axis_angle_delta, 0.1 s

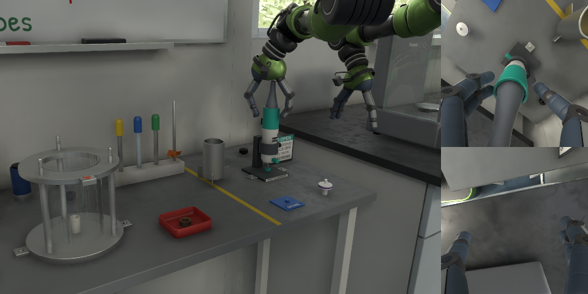R 599 -221 145, 0 0 -100, 100 0 0, 126, tips 0 -75 146, 12 74 147, -12 74 147. L 655 34 178, -7 -6 -100, 75 66 -9, 57, tips 0 38 145, 12 -37 146, -12 -37 147. Base. Camera -256 707 436, 83 -48 -31, -49 -87 3

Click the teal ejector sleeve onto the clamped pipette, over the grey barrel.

right position: 0.0 0.0 0.0
left position: 0.0 0.0 2.1; gripper: 5.8; thumb: 0.0 0.0 0.0; index: 0.0 -0.1 0.0; middle: 0.0 -0.1 0.0
base: 0.0 0.0 0.0
